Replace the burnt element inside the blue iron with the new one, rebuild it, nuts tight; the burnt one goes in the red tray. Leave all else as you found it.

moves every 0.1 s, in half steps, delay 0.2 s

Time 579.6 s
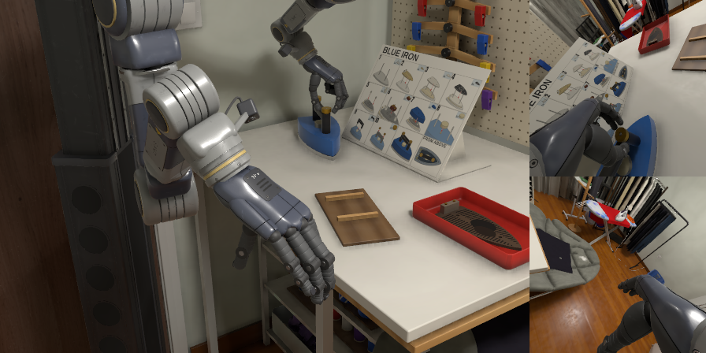C524 R502602403500600500588500452096t515488623i521606624m504606625r487607622l472604602e456603464 L536625638500600500403500526031t515476624i523430625m506431625r490459563l478460557e541536592

L496498499500398500500r500500502l501500501
L498498499502398501500e513452424
L498498499501398503500
L498498499499398502500r500501501l500501501e499446443
L499500502502400501500
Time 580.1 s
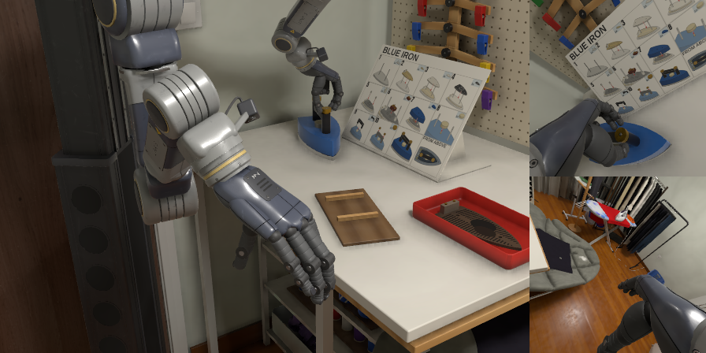C524 R502602403500600500588500452096t515488623i521606624m504606625r487607622l472604602e456603464 L536625638500600500425500434031t515476624i524431625m506430625r490459565l479460559e545524576

L501500503502400501500
L502498501500398500500
L504498501500398500500
L503498503501398503500e503514497
L501498503499406502500e507538492
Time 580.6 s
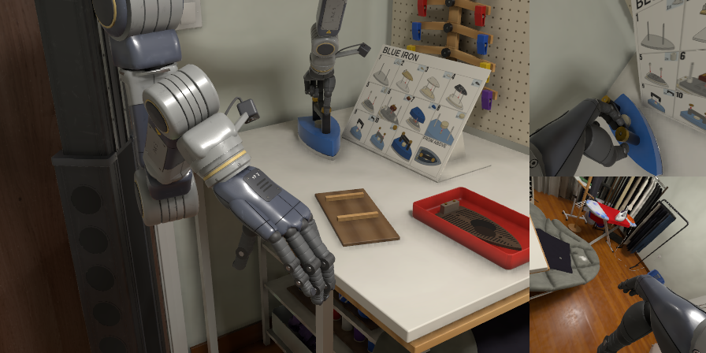C524 R502602402500600500588500452096t515488623i521606624m504606625r487607622l472604602e456603464 L535625638501600500514500401031t515476624i524431625m506430625r490460566l478461560e544513566

L503500499498444499500
L500500500500482500500
hold
hold
hold
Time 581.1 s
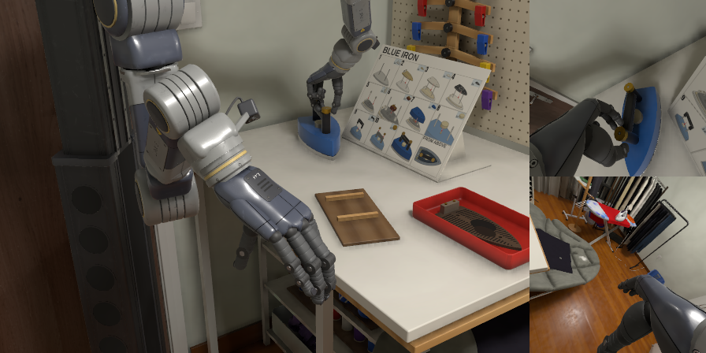C524 R502602403500600500588500452096t515488623i521606624m504606625r487607622l472604602e456603464 L536625638501600500571500430031t515476624i524431625m506430625r490460566l478461560e545517565

hold
Lt500495500i500504500m500505500e500506492
L499498502500502500500
Lm500505500e501510490
L498500499500504500500t500499500i500504500m500505500
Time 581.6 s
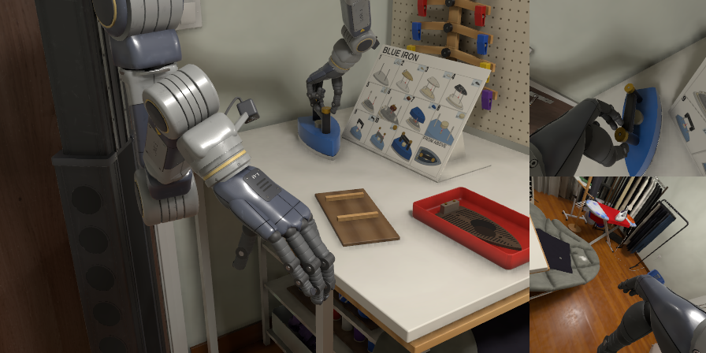C524 R502602403500600500588500452096t515488623i521606624m504606625r487607622l472604602e456603464 L536625638500600500571500430029t515476624i524431625m506431625r490460566l478461560e545518564

Lt500501500i500504500m500505500
L497500501500506500500m501500500
L497500501498512499500m500499499
L500500500498522499500t501490498m500504498r500500499l501500499
L500498500500554500500t502483496i499505499m499509497r500500497l501500497
